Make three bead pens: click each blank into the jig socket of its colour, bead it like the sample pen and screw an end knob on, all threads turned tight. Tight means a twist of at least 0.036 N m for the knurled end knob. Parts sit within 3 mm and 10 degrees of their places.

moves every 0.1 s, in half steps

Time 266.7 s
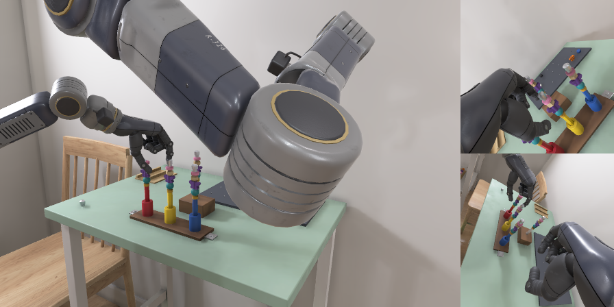C514 R514536407489598513437483576014t517527606i517567608m506544574r490540566l479539559e510516316 L459556440528594519423534446024t515481625i514427625m507457574r490460566l479460559e354552409

L518498474i500498501
L503498464
L482498472
L469498484i501503500
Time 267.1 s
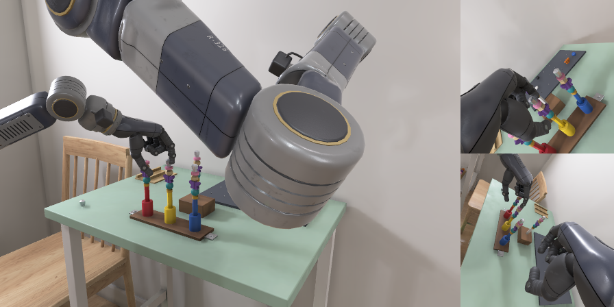C514 R514536406489598514437483576014t517527606i517567608m506544574r490540566l479539559e510516316 L459555434528594519423534447026t515481625i515424626m507457574r490460566l479460559e355553410

L474500488
L487496491i500502500
L495478491
L498460492i500500499
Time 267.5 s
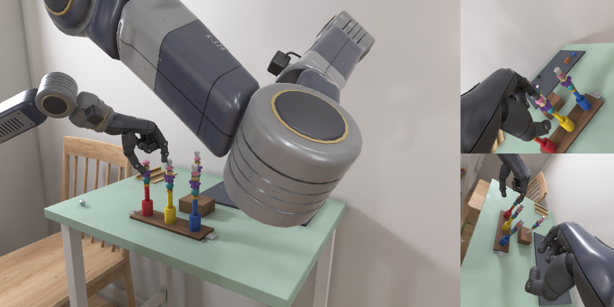C514 R514536406489598513437483576014t517527606i517567608m506544574r490540566l479539559e510516316 L456552432528594519423534446024t515481625i515426626m507457574r490460566l479460559e353552411

L497468495
Li500499500
hold
hold
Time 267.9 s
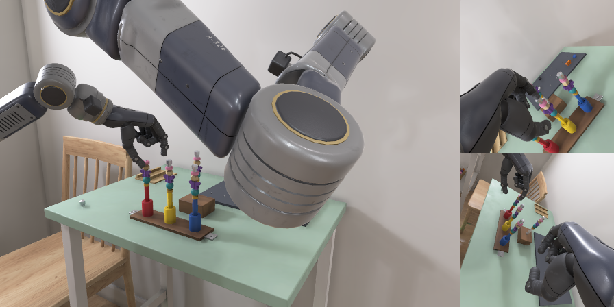C514 R514536406489598514437483576014t517527606i517567608m506544574r490540566l479539559e510516316 L456549432528594519423534447025t515481625i515425625m507457574r490460566l479460559e355553411

L499522502
L499542504
L500532506
L499510511
